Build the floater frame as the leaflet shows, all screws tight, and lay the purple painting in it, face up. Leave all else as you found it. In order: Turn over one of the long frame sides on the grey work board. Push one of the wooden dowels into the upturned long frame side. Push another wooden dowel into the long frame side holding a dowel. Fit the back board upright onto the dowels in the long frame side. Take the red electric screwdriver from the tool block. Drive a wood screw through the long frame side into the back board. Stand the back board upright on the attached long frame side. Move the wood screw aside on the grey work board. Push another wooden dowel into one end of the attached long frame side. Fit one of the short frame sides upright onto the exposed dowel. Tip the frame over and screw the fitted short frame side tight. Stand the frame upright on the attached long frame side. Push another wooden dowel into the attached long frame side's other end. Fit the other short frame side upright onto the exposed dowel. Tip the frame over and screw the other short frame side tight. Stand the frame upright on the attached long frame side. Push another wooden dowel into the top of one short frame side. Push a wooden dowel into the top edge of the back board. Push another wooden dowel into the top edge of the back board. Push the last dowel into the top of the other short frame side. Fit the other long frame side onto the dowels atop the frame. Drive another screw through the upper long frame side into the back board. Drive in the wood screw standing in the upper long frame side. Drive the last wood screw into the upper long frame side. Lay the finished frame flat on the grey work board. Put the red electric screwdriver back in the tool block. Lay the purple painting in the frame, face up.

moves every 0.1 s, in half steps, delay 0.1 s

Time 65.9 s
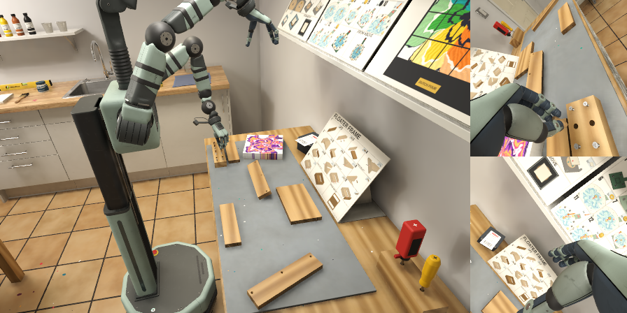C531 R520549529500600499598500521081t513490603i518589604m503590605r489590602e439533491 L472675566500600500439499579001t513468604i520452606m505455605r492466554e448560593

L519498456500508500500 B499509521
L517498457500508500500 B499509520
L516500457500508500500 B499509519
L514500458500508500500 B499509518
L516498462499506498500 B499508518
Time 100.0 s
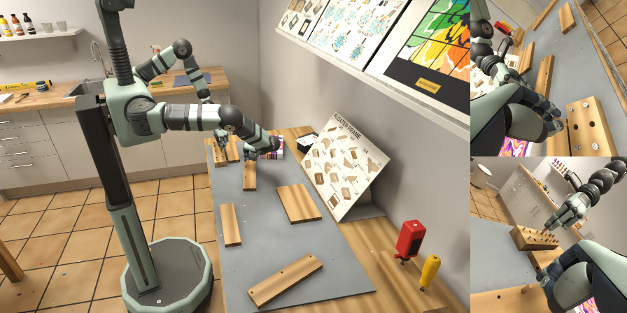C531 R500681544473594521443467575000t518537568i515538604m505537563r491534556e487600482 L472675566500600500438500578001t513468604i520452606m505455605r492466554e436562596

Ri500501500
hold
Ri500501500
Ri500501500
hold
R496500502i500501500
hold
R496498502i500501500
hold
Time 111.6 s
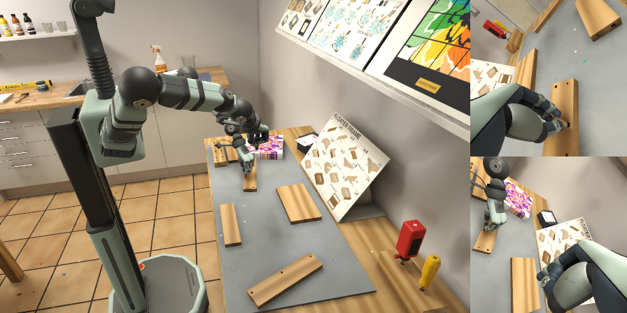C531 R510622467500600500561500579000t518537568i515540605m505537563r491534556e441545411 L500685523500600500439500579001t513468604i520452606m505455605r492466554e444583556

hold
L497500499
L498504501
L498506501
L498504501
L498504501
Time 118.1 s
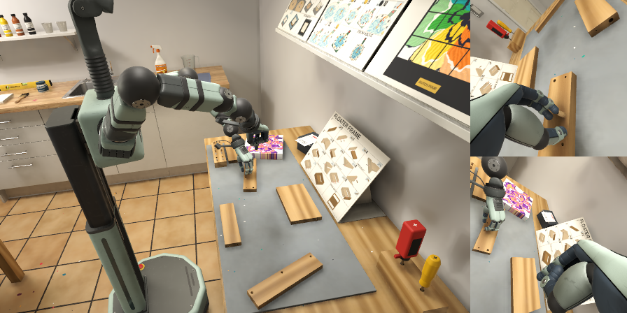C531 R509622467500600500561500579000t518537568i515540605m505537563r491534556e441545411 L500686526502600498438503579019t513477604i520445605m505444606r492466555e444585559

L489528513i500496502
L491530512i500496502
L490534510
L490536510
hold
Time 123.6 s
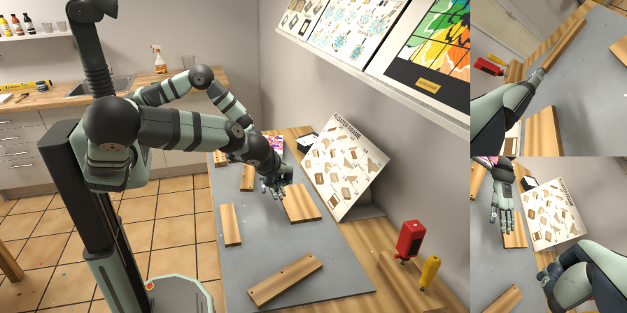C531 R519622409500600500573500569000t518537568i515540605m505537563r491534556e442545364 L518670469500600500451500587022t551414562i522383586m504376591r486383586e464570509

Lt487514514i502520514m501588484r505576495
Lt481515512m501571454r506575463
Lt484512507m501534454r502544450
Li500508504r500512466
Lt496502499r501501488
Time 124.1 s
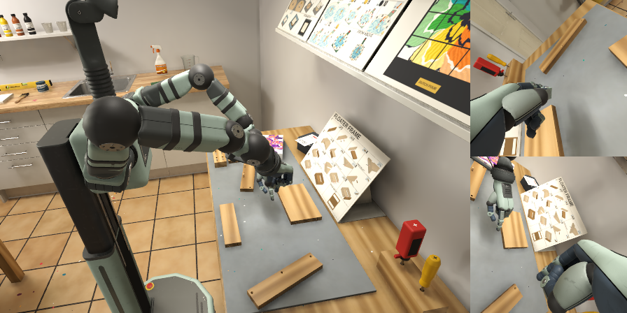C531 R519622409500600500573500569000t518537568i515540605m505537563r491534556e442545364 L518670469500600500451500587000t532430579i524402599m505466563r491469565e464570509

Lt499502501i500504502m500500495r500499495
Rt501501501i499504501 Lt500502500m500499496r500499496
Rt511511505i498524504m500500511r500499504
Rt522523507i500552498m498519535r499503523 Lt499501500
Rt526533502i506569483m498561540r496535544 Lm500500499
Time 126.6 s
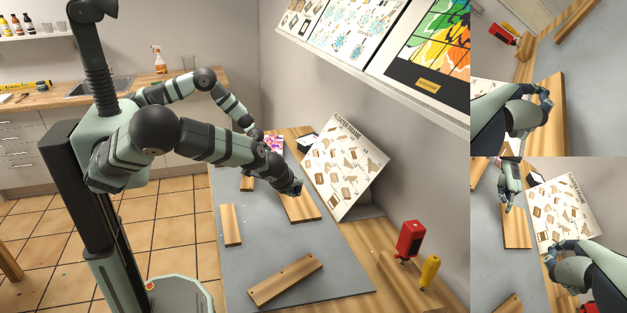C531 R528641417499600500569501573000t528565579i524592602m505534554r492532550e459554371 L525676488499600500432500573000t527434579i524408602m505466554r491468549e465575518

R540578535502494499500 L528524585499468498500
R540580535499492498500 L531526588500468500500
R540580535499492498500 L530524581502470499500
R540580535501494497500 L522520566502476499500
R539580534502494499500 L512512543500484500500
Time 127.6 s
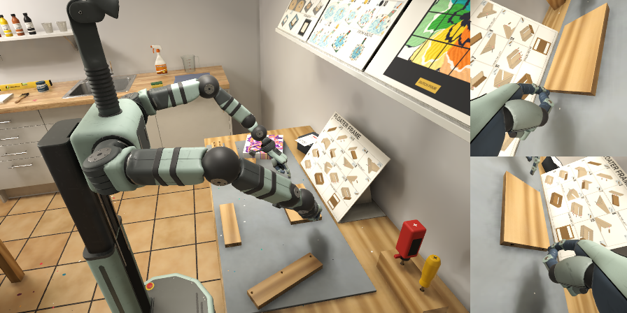C531 R550682434500600500559500580000t528565579i524592602m505534554r492532550e483591393 L537685517500600500410500544000t527434579i524408602m505466554r491468549e466586530

R499502503
hold
hold
hold
hold
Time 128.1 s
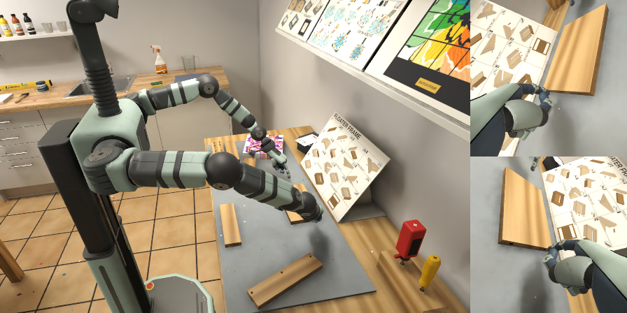C531 R551685435500600500559500581000t528565579i524592602m505534554r492532550e483594395 L536685516500600500410500544000t527434579i524408602m505466554r491468549e466586530

R498498496 L499500498
hold
hold
hold
R489504501 L493508499
R484512504498502501500 L491518500
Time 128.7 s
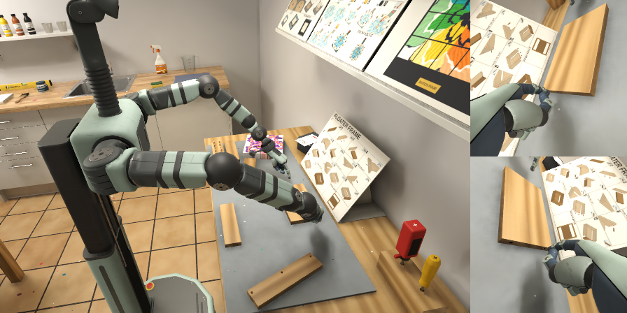C531 R551685435500600500559500581000t528565579i524592602m505534554r492532550e483594395 L537685516500600500410500544000t527434579i524408602m505466553r491468549e466586529

R480522506 L491530500
R480528506500502500500 L496534500
R486532503 L498532496
R494532501 L498524492
R496526505 L499512489
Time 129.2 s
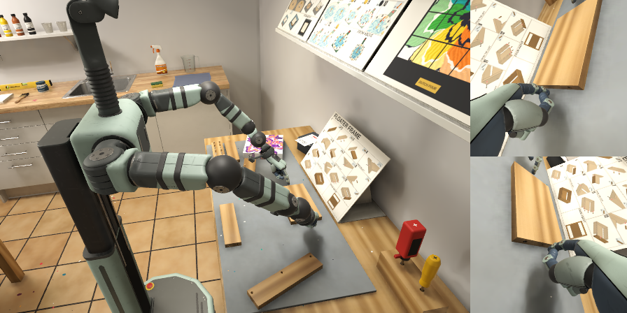C531 R548692436500600500560500580000t528565579i524592602m505534554r492532550e483597395 L536693516500600500410500544000t527434579i524408602m505466554r491468549e467592529

R495518507 L499502489502502499500
R496506509 L498498488
R495502512 L498498488
R495498512 L499498489
R495498512 L500498491
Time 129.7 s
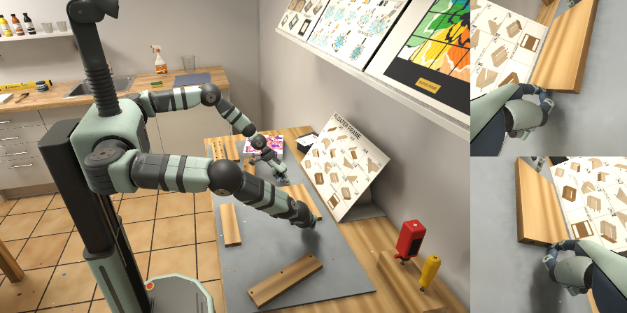C531 R547695438500600500560500580000t528565579i524592602m505534554r492532550e483601397 L536694513500600501411500545000t527434579i523409602m505466553r491468549e467594527

R495498512
R495498512500500500500i502502500
Li503497499
R495500507i503505499
Ri504507497
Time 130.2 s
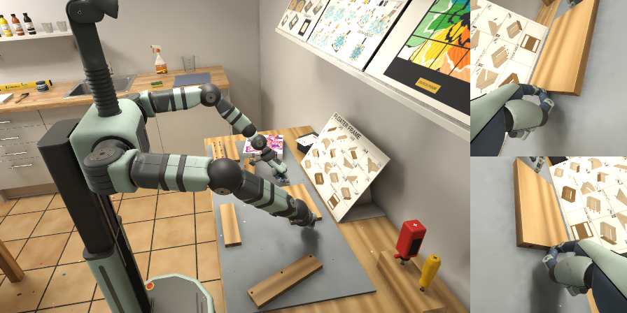C531 R547695439500600500561500579000t528565579i522588604m505534554r492532550e483601398 L536694512500600501411500545000t527434579i522410603m505466553r491468549e467594527

Ri505507497 Li504497498
Ri505508497
R495500507i505506497 L496500493i504496498
R494500510i505506497 L497500490i505495498
R493500513i506509496
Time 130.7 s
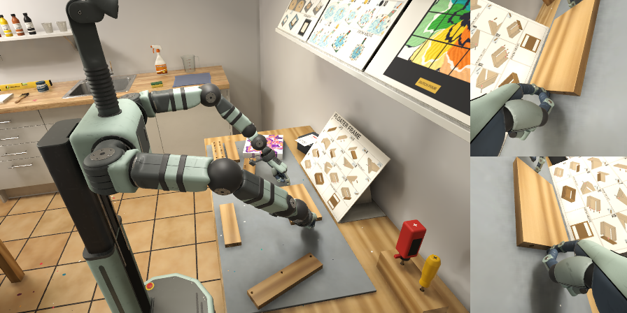C531 R547695439500600500561500579000t528565579i522588604m505534554r492532550e483601398 L536694512500600501410500544000t527434579i522411603m505466553r491468549e467594527

Li505494497
Ri507511496 Li506494497
Ri507510496
Ri507511495
R491500509i508511495 L497498490
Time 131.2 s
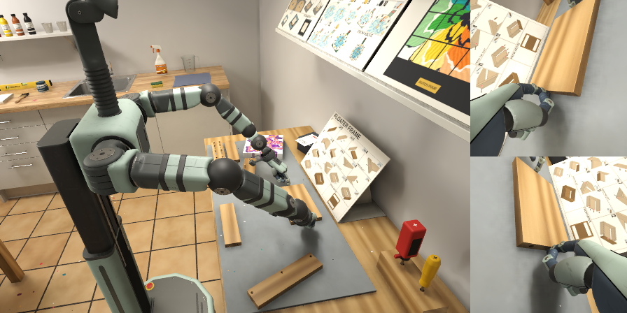C531 R547695439500600500562500579000t528565579i522587604m505534554r492532550e483601398 L536694512500600501410500544000t527434579i522411602m505466553r491468549e467594527

R478500505501498502500i508512495 L496498488498508501500i507493497
R463500499501500502500i509512494 L496498484498512501500
R450498495500500500500i509513494e499476473 L493500479497516499500i508492497
R440498494500500500500i509512494 L493498474497520499500
R437498493501502502500i509512494 L491498471498522501500
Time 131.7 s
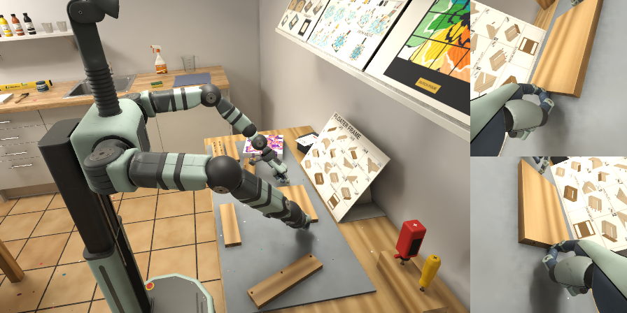C531 R541695437500600499564500577000t528565579i523591603m505534554r492532550e483597394 L536694512501600500413500549000t527434579i522411603m505466553r491468549e467594527

R437496493501502502500 L492498468498524501500i509491496
R436496496501502502500i509512493 L492498468498524501500i510489495
R439496501 L493498470498522501500i511489495
R440498503502502499500 L492498468498522501500i511488494
R440498503502502499500i508515492 L490500469498524501500i512488494
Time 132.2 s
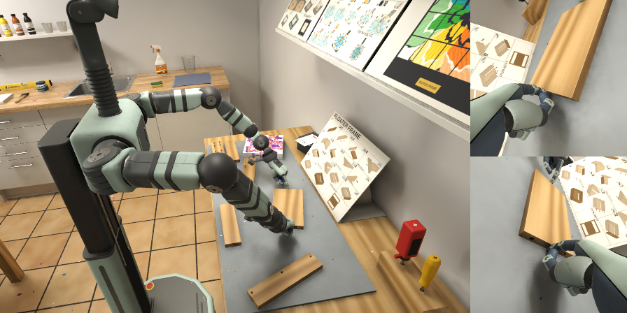C531 R525695433500600499567501574000t528565579i525589603m505534554r492532550e481590386 L536694508500600501421500562000t527434579i522410603m505466553r491468549e467596526

R441496505501502502500i507515492 L489500467498524501500
R445496507501502502500i506516492 L489500467498524501500i512489494
R446496509502504499500e495498487 L489498467497524499500i513491494
R445496512502504499500e496500488 L486498466497526499500i513492494
R445496512500504500500i505518491e497500490 L485498465498526501500
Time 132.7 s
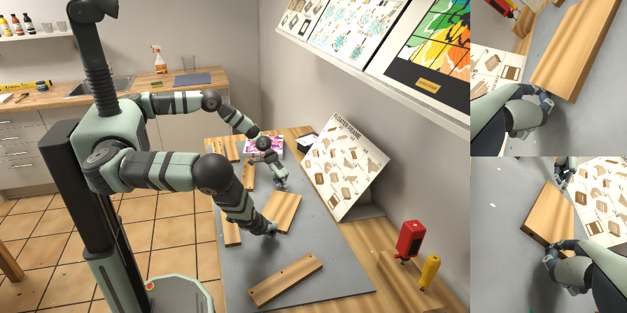C531 R511696432500600500571500571000t528565579i527588603m505534554r492532550e479587381 L535694504501600501432500573000t527434579i523406602m505466553r491468549e468599525

R448496512500504500500i505518491e500500500 L484498466496524502500i514492494
R457498514i505519491e501504502 L485498467496522502500i514493495
R469496514502502499500i504519491e502500504 L485498472498518501500
R484496513i504519490 L485500476498514501500i515494495
Ri504521489 Li515495496
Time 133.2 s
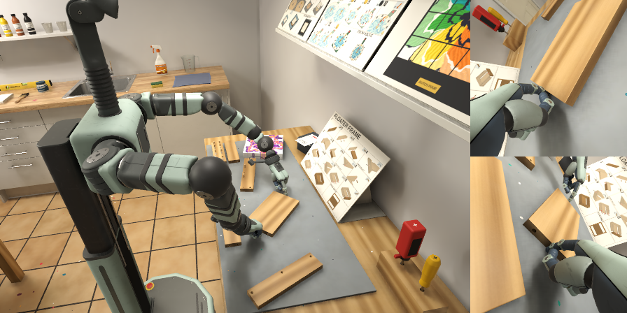C531 R499695433500600500573501569000t528565579i527589603m505534554r492532550e478587378 L534694500501600501441499580000t527434579i523405601m505466553r491468549e468601524

R503496510500500500500i503522488
Ri503522488
Ri502520489 Li516495495
Ri501521487 Li516496495
L488500486
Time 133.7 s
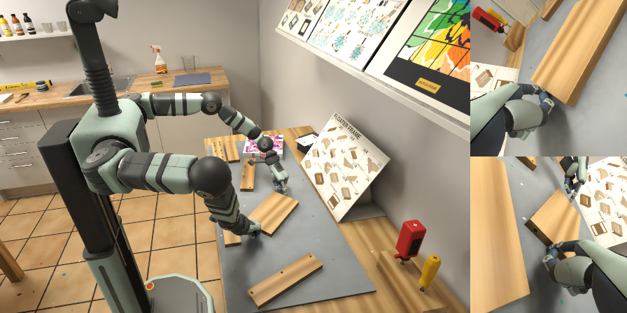C531 R498696433499600499573501569000t528565579i525590604m505534554r492532550e478587378 L534694499501600501441499581000t527434579i523407602m505466553r491468549e468601523

R507496508i501522486 Li516495495
R506496506 L489500488i516496496
R505496504i501522487 L489500488
R505494504i501520489 L490498490
R503494505i501520489 L490498490i513495497
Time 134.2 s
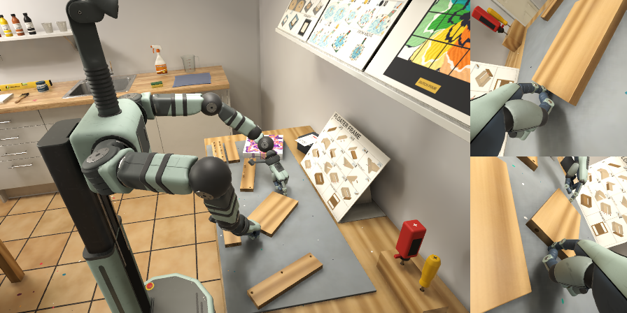C531 R498696432499600499572501569000t528565579i525593601m505534554r492532550e478587378 L535694500500600501441499581000t527434579i526409602m505466553r491468549e468602524

R504492507i501519488 L491498491
R503492505i502518489 L491498491i512494496
R503492505 L492498493i512493495
R503492505i503517489 L493498492i510492495
R503492505i503515490 L493498492i509492495
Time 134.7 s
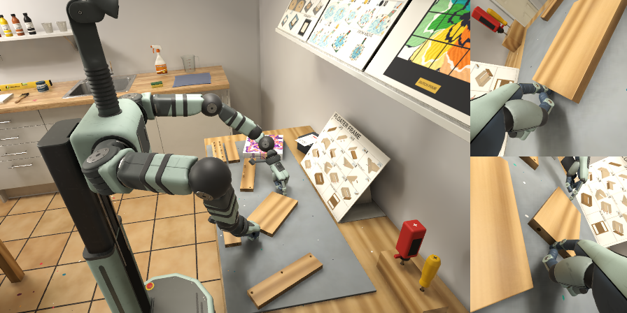C531 R497696431499600499573502569000t528565579i524597600m505534554r492532550e477587377 L535694501500600501442499581000t527434579i529409602m505466553r491468549e468603524

R502492504 L493498495i508491494
R502492504i503512492 Li506494496
R501492502i502511493 L494498497i506494496
R499492503i502509494 L494498497i505495496
R498494501i501508495 L495496498i504495497
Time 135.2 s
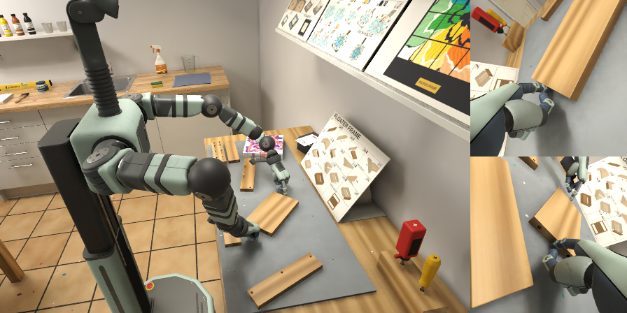C531 R497696431499600499573501569000t528565579i525600598m505534554r492532550e477586377 L536694501500600501443499582000t527434579i529405601m505466553r491468549e467604525

Ri501507496 L496496500i503496497
R499496498i501505498 L496496502
R496494497i501504498 L499496503i502497498
R493492495i500503499 L501494506i501496498
R492492493i500503498 L502492508i500497498
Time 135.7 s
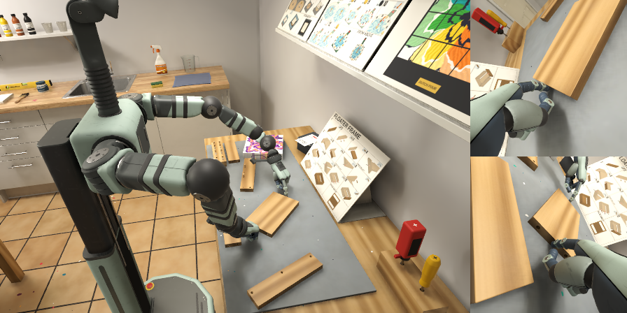C531 R496695430499600500573501569000t528565579i526603597m505534554r492532550e476586376 L536694501500600500444500583000t527434579i531403599m505466554r491468549e467606525

R491494491i500501499 L501492511i496503502
Ri499492504 L499494507i494505503
Ri499492504 Li495506504
Ri499494503 Li497504502
hold
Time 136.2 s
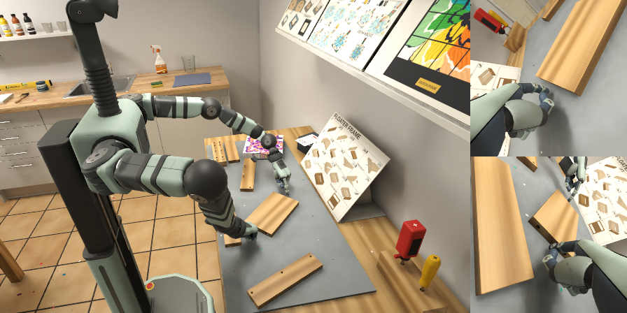C531 R495694429500600500573500568000t528565579i525595602m505534554r492532550e476586374 L537693503500600500444500583000t527434579i525406601m505466554r491468549e467607526

Ri500500499
Ri500499500
Ri500501499
L493496499
hold
hold
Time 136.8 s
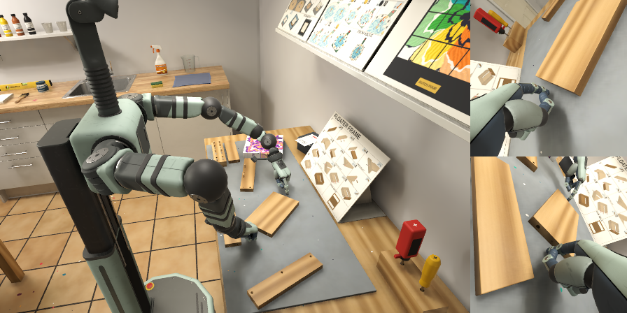C531 R495694429500600500573500568000t528565579i524589604m505534554r492532550e476586374 L537693503500600500444500583000t527434579i525407602m505466554r491468549e467607526

hold
R493476495 L496478502
R492456489 L495456498
R497444486500494500500 L483442489499498498500
R506448486500486500500 L464446476500492500500
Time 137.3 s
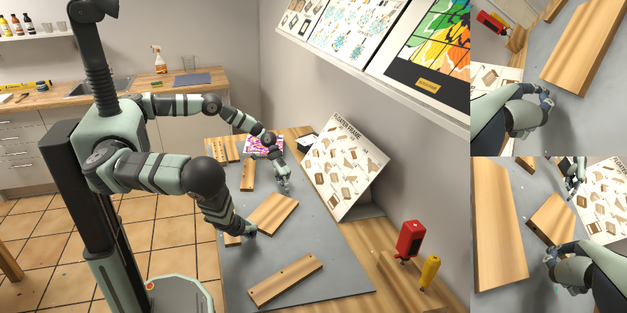C531 R495690428500600500573500569000t528565579i524589604m505534554r492532550e474582372 L537689503500600500444500583000t527434579i525407602m505466553r491468549e467602526

R524466489500474500500 L442466461500486500500
R539488493500466500500 L424488448500482500500
R549498494500462500500 L415500444500480500500
R550500496500460500500 L413502445501478502500
R549498498500460500500 L410504442501478502500e489456463
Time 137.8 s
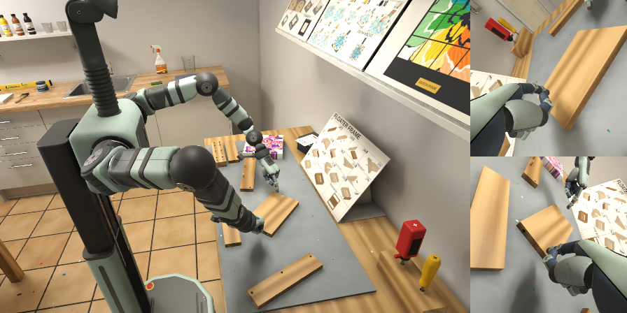C531 R502683425500600500555500584000t528565579i524589604m505534554r492532550e471575371 L522682492501600500434501575000t527434579i525407602m505466553r491468549e466578518

R546498498500460500500 L411502441500480500500e489464463
R546498498500462500500 L411502441500480500500
R548498497500462500500 L412502443500478500500e492480464
R548498497500462500500 L415502444500478500500e495488478
R546500498500462500500 L419502446500480500500e499498489
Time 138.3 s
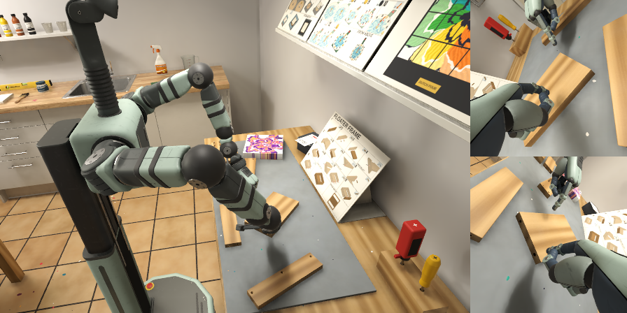C531 R516683424500600500522500598000t528565579i524589604m505534554r492532550e476579377 L499683477501600500420500561000t527434579i525407602m505466553r491468549e463569507

R546500498500462500500 L430502454500484500500e502508492
R545498499499462498500 L444500464500488500500e505512497
R538496500499468498500 L469498480e504508498
R527498499500476500500
R513500500500486500500
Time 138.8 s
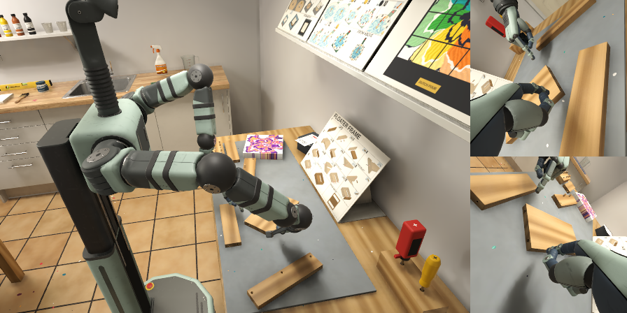C531 R528683422500600500488500599000t528565579i524589604m505534554r492532550e481589385 L484683466501600500413501550000t527434579i525407602m505466553r491468549e463569505

hold
hold
hold
hold
hold
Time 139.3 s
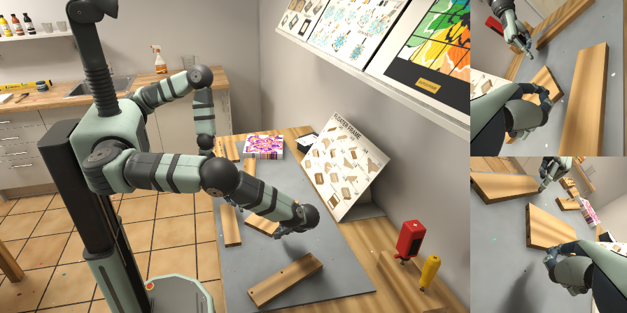C531 R530684422500600500482500598000t528565579i524589604m505534554r492532550e481593387 L484683466501600500413500550000t527434579i525407602m505466553r491468549e463569505

R499498503 L499502503
L499502503
L499500503
hold
hold
R491506505500502500500 L499508507
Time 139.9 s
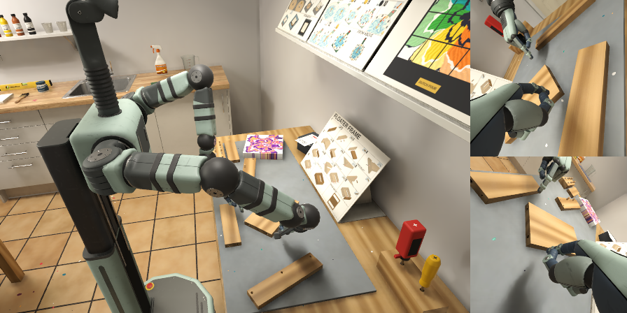C531 R530684422500600500482500598000t528565579i524589604m505534554r492532550e481593387 L484684466500600500413500550000t527434579i525407602m505466553r491468549e463570505

R488516507500506500500 L501520511499502503500
R488526507500506500500 L501530511499504503500
R489530506500506500500 L501536506
R491532505 L501536502
R492532502 L501532497
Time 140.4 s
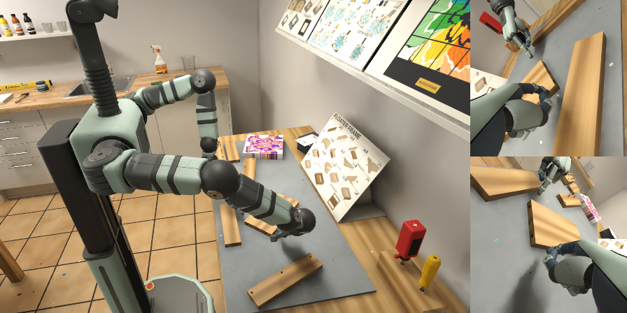C531 R529689423500600500486500599000t528565579i524589604m505534554r492532550e481595387 L485689468499600500414499551000t527434579i525407602m505466553r491468549e465575507

R495526503 L504518495
R492518507 L506506494
R489508508 L508500493
R487500509 L508498493
R487496509 L506498494
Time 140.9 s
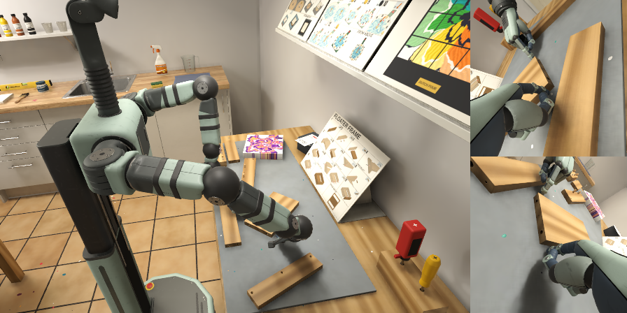C531 R527695424500600500487500599000t528565579i524589604m505534554r492532550e482600388 L487694467499600500414499551000t527434579i525407602m505466553r491468549e467580506

R487498509 L504498495
R488498507i501503498 Li500499500
R489500506
R491500505i503506497
Ri504506496 Li500496499
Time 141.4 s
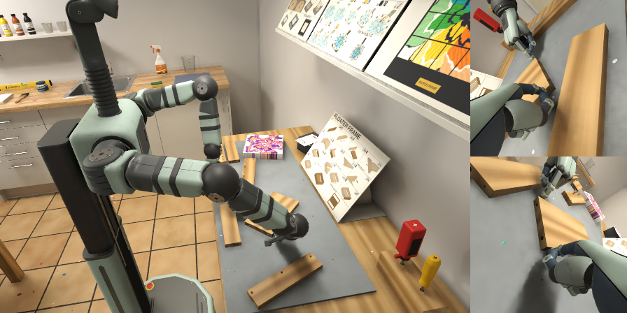C531 R525695426500600500487500599000t528565580i522586605m505534554r492532550e482598388 L488694466499600500414499552000t527434579i524411603m505466553r491468549e467580505

Ri504507495
Ri504507495
Ri504506496 L500498500
R491498505i505510495 L504498498i501494497
R489498508i505510495 L505498497i501493497
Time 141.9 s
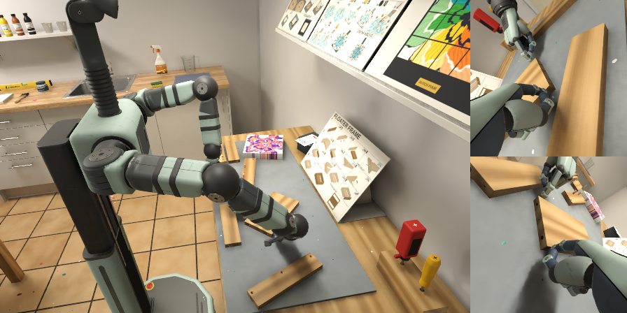C531 R525695426500600500487500599000t528565580i522587603m505534554r492532550e482598388 L488694466499600500414499552000t527434579i523411604m505466553r491468549e467580505

Ri506511496
Ri506512496 Li502490496
Ri506513496 Li502489495
Ri507513496 Li502488495
R490496507 L502496499
R491480509 L502480499i503486495
R491460509i507513495 L504460500i503485494
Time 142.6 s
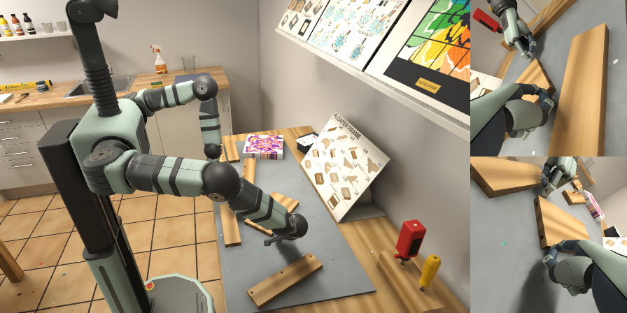C531 R525695426500600500488500599000t528565580i523588603m505534554r492532550e482597388 L488694465499600500414499552000t527434579i523414603m505466553r491468549e467580505

R492440511 L506440499i503484494
R491430512i507513494 L504428500
R492424511i507514494 L506422499i503483493
R492422511i507514493 L507422501i503485493
R493424513i507514493 L509424500i503485493
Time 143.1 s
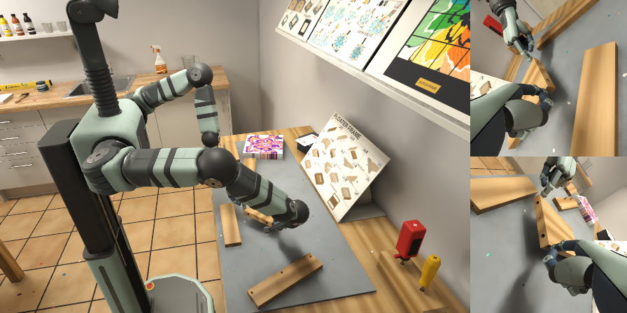C531 R526681426501600499488501599000t528565580i523589603m505534554r492532550e480585387 L488680466499600501414498552000t527434579i524413604m505466553r491468549e462566507

R494426514i507514493e487458493 L510422501i503483492
R494426514i507513493 L508422502
R492424515i507513493 L508422502i503481492
R497426520i508514493 L513424507i503480491
R502432524i508516493 L518430513i503480490
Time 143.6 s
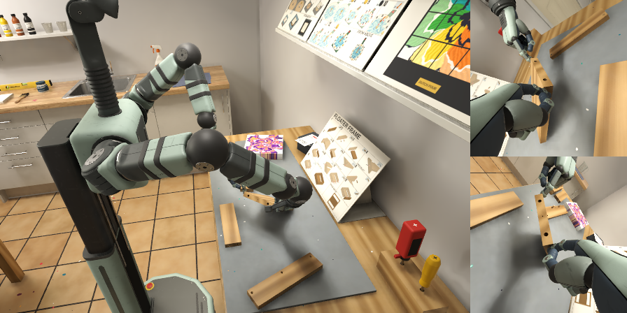C531 R527662428501600499488501599000t528565580i523589602m505534554r492532550e477572385 L489662468498600501414498552000t527434579i524414604m505466553r491468549e453551510

R509446534 L525442521i503480490
R514460543i509515492 L531454529i503479489
R514474547i509512493 L534468534i503478489
R516482546i510514491 L535476531i503478488
R516486546 L532482530i503477487
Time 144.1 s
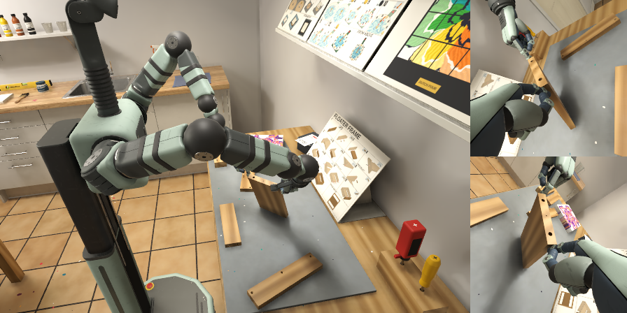C531 R532650434500600499489501599000t528565580i522590604m505534554r492532550e476569389 L494650474498600501414498552000t527434579i524411603m505466553r491468549e446544518

R513490545i511517489 L532484530
R513492545i511517489 L532488530
R512494543i511517488 L533488528
R507496539i512517488 L528490523i503478486
R502498533i512517487 L523490517
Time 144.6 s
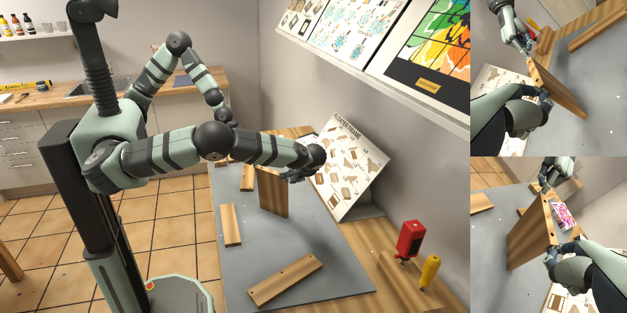C531 R539648443500600499489501599000t528565580i523590604m505534554r492532550e480575396 L501648484498600501414497552000t527434579i524410604m505466553r491468549e446545525

R494496523 L515490508i503477485
Ri512517487
R487498509 Li502478486
Ri512518488 Li502479486
Ri512514492 Li502480487
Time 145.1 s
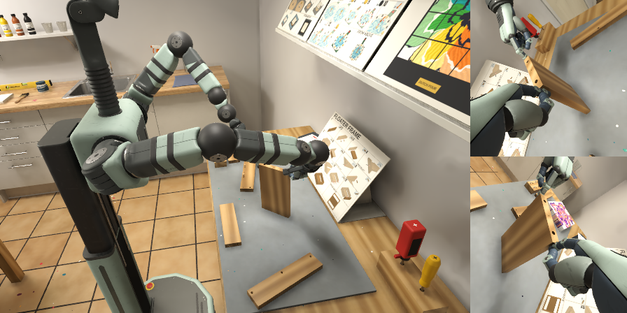C531 R542648446500600499489501599000t528565580i524592600m505534554r492532550e481577399 L503648487497600502414497552000t527434579i524410604m505466553r491468549e446545527

Li503480487
R486502512 L510492493i503480487
R488504511i512512493 L511494494i503481488
R486506512i512512493 L509496495i503482488
R485508510i512512494 L506498494
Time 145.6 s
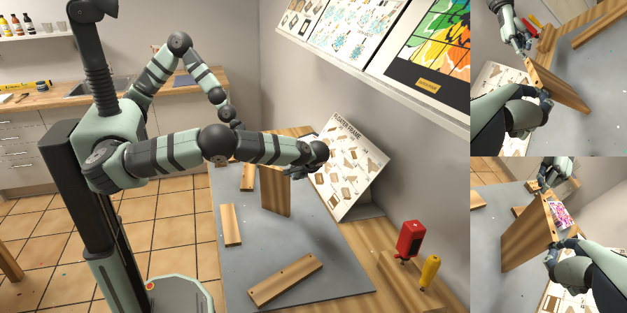C531 R542648446500600500489500599000t528565580i524593600m505534554r492532550e481578399 L504648487498600501414498552000t527434579i523412605m505466553r491468549e446545527

R485508510 L506500494i502483489
L506498494i502482489
Li502481490
Li502479489
Li502481491
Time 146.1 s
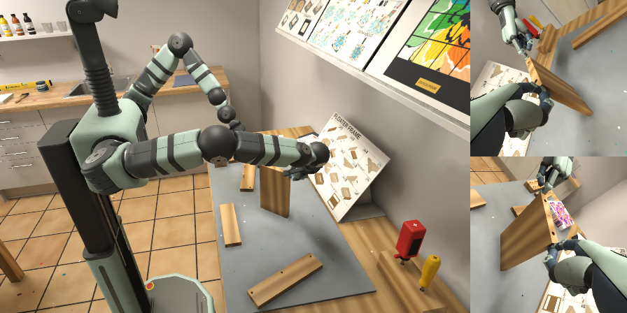C531 R542649446500600500490500599000t528565580i524591602m505534554r492532550e481579399 L504649487499600500414499552000t527434579i524413601m505466553r491468549e447546528

Li502478489
R487504509 L506494494i502481492
R489504508 Li502478489
R489504508i513514492 L504492495i502483492
R488502507 L504492495
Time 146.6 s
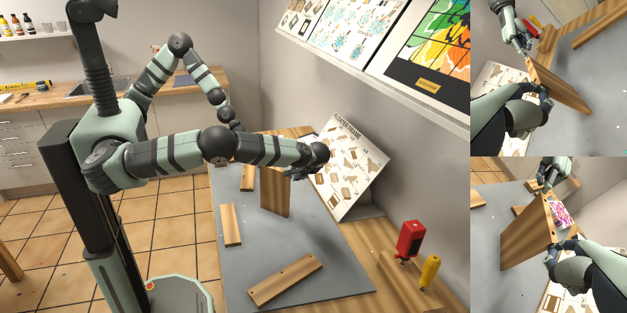C531 R542649446500600500489500599000t528565580i524592602m505534554r492532550e482579399 L503649487499600500414499552000t527434579i524408600m505466553r491468549e446546528

R489502506i512513492 L503492496i502485493
R489500506 L501492497
R489500506i510513492 L500492500
R491500505 L500492500i502486493
R493500504i509512492 L499492498
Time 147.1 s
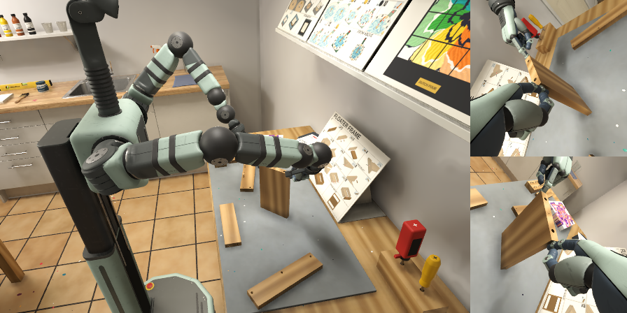C531 R543649446500600500488500599000t528565580i528594601m505534554r492532550e482580400 L503649488499600501414498552000t527434579i524407601m505466553r491468549e446546528

R493498504 L499494498i502487494
R495498503i508509493 L497494499
R495498503i506510493 L498494501i502488493
R495498503i504510493 L498494501i501490494
R496496500i503508494 L498496501i501491495
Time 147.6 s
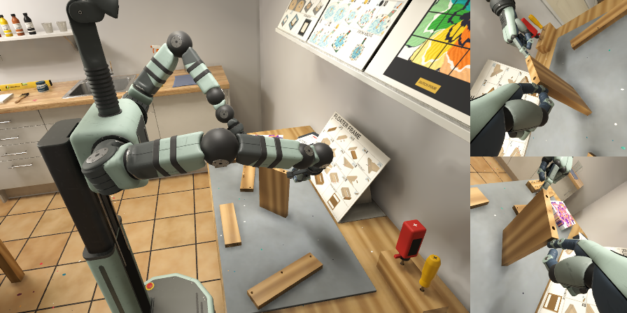C531 R544649445500600499488501599000t528565580i531597600m505534554r492532550e482581400 L502649488499600501414498552000t527434579i525404600m505466553r491468549e445545529

R496496500i503506495 L496496502i501492496
R497496499i501505496 L496494502i501493497
R497496499i501504497 L494494501i501496498
R499496498i499504497 L492496502e499506512
R502496495i499503497 L491496505i500499499
